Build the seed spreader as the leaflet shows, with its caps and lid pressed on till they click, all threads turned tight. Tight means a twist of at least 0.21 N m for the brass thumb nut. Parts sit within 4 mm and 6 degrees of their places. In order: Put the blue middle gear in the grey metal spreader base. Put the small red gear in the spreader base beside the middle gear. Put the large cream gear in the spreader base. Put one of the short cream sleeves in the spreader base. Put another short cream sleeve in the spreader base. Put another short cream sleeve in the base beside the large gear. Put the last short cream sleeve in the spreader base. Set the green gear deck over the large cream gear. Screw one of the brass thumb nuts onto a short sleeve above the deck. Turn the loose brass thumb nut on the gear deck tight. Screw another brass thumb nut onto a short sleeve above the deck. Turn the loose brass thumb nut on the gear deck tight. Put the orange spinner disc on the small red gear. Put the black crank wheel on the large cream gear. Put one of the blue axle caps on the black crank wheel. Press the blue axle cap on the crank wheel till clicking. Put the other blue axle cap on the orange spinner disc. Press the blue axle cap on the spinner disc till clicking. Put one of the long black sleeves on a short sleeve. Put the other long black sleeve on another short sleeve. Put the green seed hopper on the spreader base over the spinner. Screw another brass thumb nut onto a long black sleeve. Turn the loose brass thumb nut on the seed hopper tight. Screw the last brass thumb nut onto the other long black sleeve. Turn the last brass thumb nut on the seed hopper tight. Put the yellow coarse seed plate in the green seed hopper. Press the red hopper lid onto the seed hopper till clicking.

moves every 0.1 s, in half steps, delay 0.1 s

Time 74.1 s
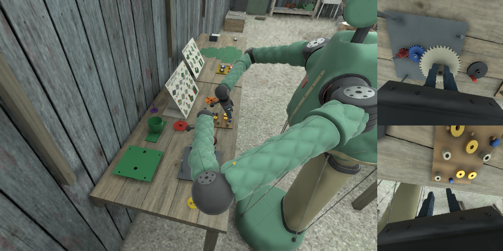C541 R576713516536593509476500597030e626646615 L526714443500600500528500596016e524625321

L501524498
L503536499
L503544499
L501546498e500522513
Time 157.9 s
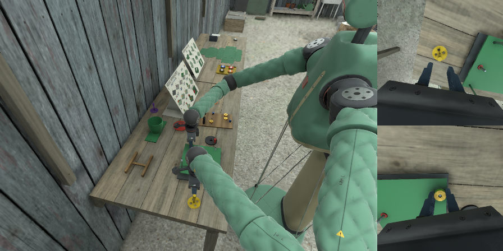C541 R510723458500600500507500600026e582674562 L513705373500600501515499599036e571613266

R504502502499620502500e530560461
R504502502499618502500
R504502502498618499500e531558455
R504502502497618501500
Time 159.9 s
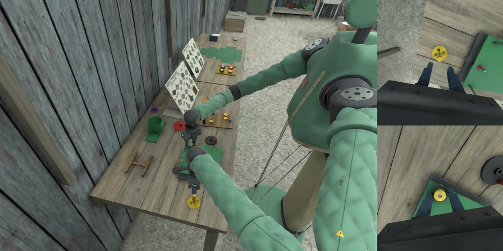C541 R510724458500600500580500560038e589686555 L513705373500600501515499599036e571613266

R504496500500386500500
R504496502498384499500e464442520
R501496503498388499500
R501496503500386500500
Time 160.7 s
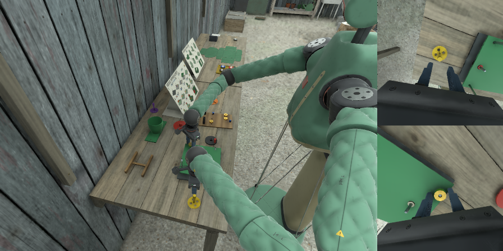C541 R510724458500600500431500573038e576663566 L513705373500600501515499599036e571612266

R504498502500384500500
R502496501500386500500
R502496501500384500500e472454498
R502496501500386500500
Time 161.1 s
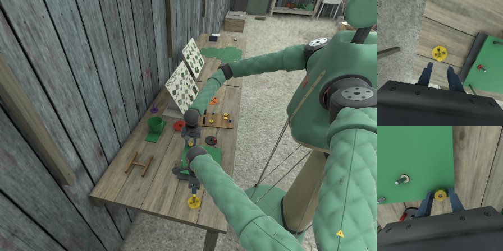C541 R510724458500600500400500496038e571653568 L513705373500600501515499599036e571612266

R502496501500384500500
R502498501500384500500
R504498502500384500500e477460491
R504496502500384500500
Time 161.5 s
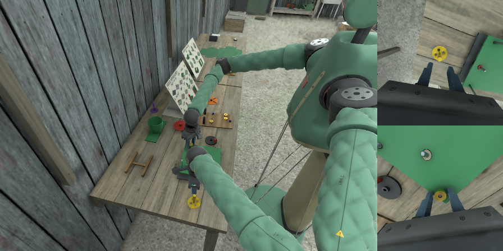C541 R510724458500600500436500423038e567644568 L513705373500600501515499599036e571613266

R502494501500384500500
R502498501500386500500
R502498501500386500500e479466488
R504496502500392500462
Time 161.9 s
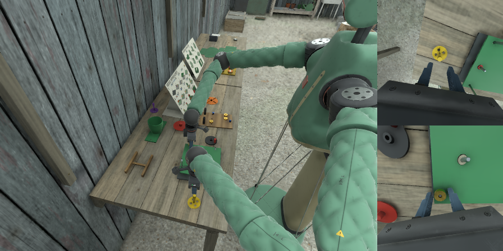C541 R510724458500600500515500401038e563635568 L513705373500600501515499599036e571612266

R502496501500430500500
R502496501
hold
hold
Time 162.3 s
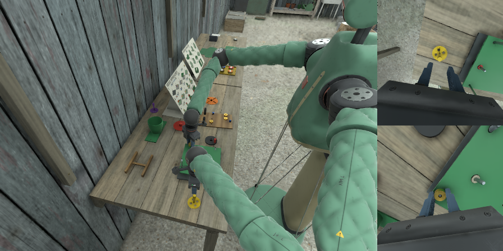C541 R510724458500600500562500422026e561630567 L513705373500600501515499599036e571613266

hold
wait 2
R504498502500546500500
R504498502500594500500
R504498502500612500500e511538496
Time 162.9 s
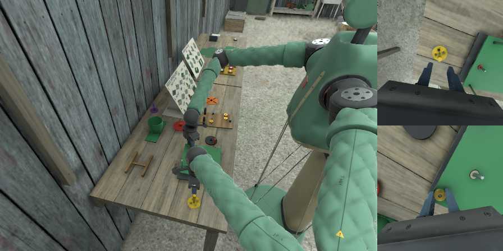C541 R510724458500600500543500410026e562631567 L513705373500600501515499599036e571613266

R504498502500614500500
R504498502500618500500
R504498502499614502500
R504498502500614500500e512540493
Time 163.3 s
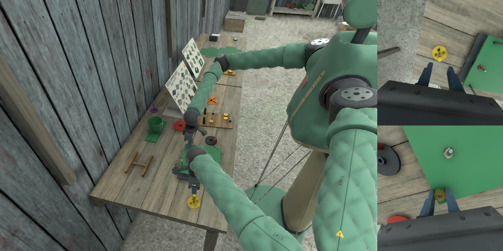C541 R510724458500600500461500408026e565639568 L513705373500600501515499599036e571613266

R504498502500616500500
R504498502500614500500
R504498502498616499500
R504498502499616502500
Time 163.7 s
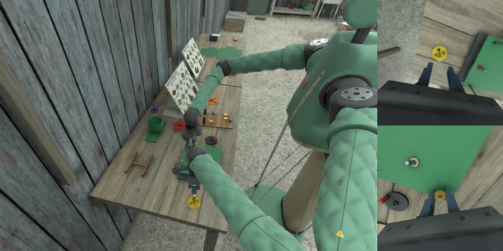C541 R510724458500600500405500468026e569648568 L513705373500600501515499599036e571613266

R504498502500614500500e516546485
R504498502500616500500
R504498502500616500500
R504498502500616500500e520550481
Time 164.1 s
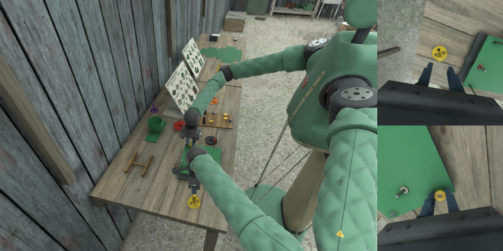C541 R510724458500600500413500549026e573657567 L513705373500600501515499599036e571613266

R504498502500614500500
R504498502500614500500
R502498501499616502500e521554475
R502498501499616502500
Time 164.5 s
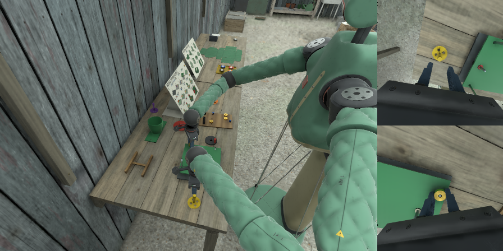C541 R510724458500600500479500598026e579668564 L513705373500600501515499599036e571612266

R502498501500616500500
R503498499498616499500e526554464
R503498499497614501500
R503498499499614502500
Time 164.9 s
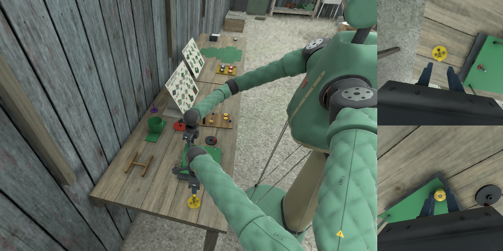C541 R510724458500600500560500580026e585680559 L513704373500600501515499599036e571613266

R503498499500614500500e529558454
R503498499499616502500
R503498499499608502500
R503498499498568499500e516532466
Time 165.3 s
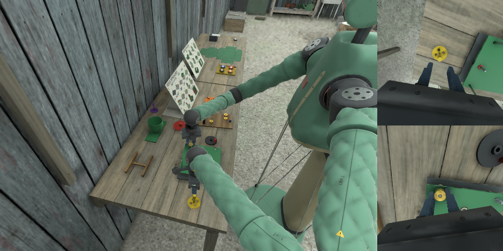C541 R510724458500600501600500509026e592692551 L513705373500600501515499599036e571613266

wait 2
R502498501500500500500
hold
R502498501500500500512
hold
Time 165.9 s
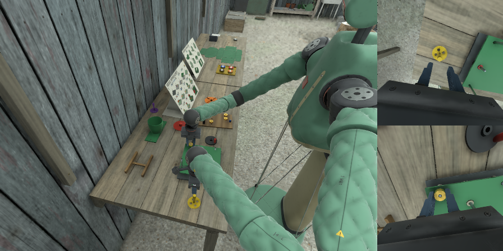C541 R510724458500600500599500489026e595696547 L513705373500600501515499599036e571613266

hold
hold
R502496501500492500500
R504496502500452500500
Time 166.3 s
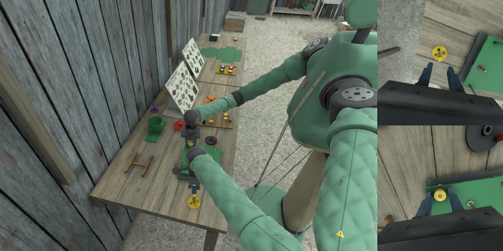C541 R510724458500600500599500489038e595696547 L513705373500600501515499599036e571613266

R504496502499410502500
R502496501500390500500e459442538
R501496503500388500500
R502496501498386499500
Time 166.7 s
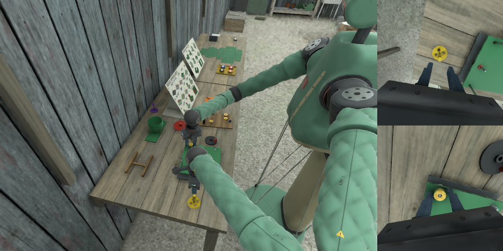C541 R510724458500600501591500542038e590688554 L513705373500600501515499599036e571613266

R504498502498386499500e462442528
R502496501500384500500
R502496501500386500500
R504496502501386498500
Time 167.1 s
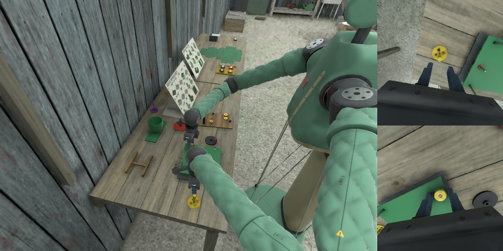C541 R510724458499600500529500596038e583676561 L513705373500600501515499599036e571613266

R504496502500386500500e466446510
R502496501498388499500
R502496501498386499500
R502496501500386500500
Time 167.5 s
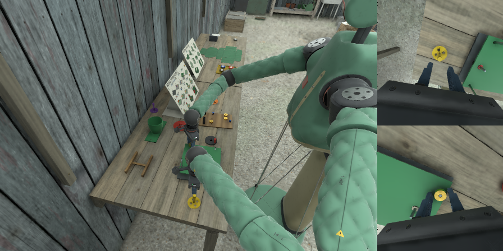C541 R510724458500600500448500585038e577664565 L513705373500600501515499599036e571612266

R504496502500386500500
R504498502500384500500e471450501
R501498503500384500500
R502496501500386500500
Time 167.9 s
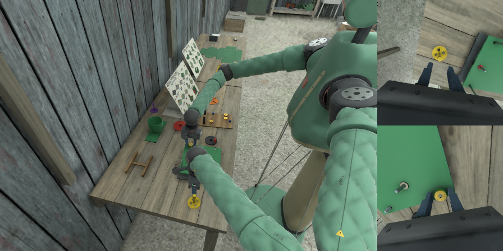C541 R510724458500600500401500517038e572654567 L513705373500600501515499599036e571612266

R502496501500384500500
R504496502500386500500
R502496501500386500500e477460493
R502496501500386500500
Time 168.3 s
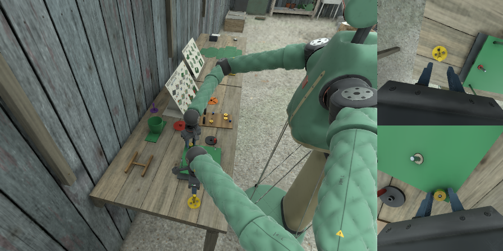C541 R510724458500600500422500437038e568645568 L513705373500600501515499599036e571612266

R502496501500386500500
R504496502500384500500
R504496502500384500500e479464488
R502498501500384500500
